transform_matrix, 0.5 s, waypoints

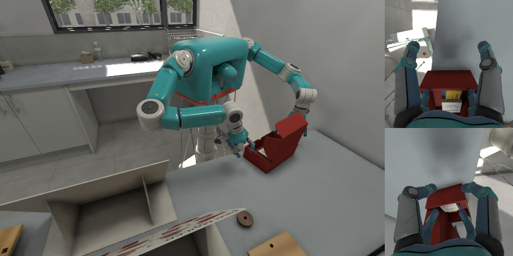R 404 -231 114, 15 34 -93, -29 91 29, 65, tips 0 -39 123, 39 0 123, 0 39 123, -39 0 123. L 498 103 81, 0 -3 -100, 81 58 -2, 126, tips 0 73 123, 73 0 123, 0 -73 123, -73 0 123. Base. Camera 677 -798 630, -59 57 -57, 69 72 0
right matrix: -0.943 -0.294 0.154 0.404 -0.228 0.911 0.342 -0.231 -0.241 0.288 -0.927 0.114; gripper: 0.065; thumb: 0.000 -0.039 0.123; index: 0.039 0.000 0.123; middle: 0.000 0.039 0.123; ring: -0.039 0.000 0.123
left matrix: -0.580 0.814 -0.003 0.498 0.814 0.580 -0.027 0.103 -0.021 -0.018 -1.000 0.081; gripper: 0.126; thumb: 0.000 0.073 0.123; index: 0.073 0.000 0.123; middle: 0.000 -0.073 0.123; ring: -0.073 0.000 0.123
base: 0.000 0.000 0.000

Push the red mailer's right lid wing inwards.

right matrix: -0.946 -0.045 0.322 0.429 0.120 0.870 0.477 -0.220 -0.302 0.490 -0.818 0.116; gripper: 0.059; thumb: 0.000 -0.036 0.124; index: 0.035 0.000 0.124; middle: 0.000 0.035 0.124; ring: -0.035 0.000 0.123
left matrix: -0.582 0.813 0.002 0.498 0.813 0.582 0.013 0.107 0.009 0.010 -1.000 0.069; gripper: 0.117; thumb: 0.000 0.072 0.123; middle: 0.000 -0.058 0.128; ring: -0.065 0.000 0.126
